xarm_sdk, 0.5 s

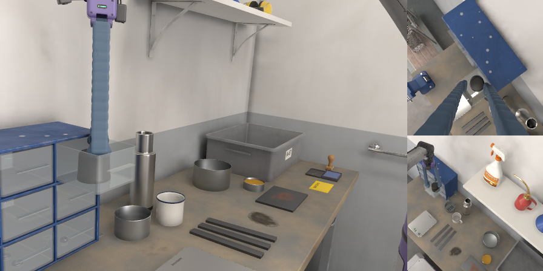R 773 290 300, 0 0 -100, 73 -68 0, 69. Camera 175 883 513, 47 -85 -22, -86 -50 8
arm.set_servo_cartesian([772.7, 289.8, 299.7, 180.0, 0.1, 46.9])
arm.set_gripper_position(309)

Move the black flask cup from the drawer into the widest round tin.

arm.set_servo_cartesian([772.7, 289.9, 283.9, 180.0, 0.1, 46.9])
arm.set_gripper_position(322)
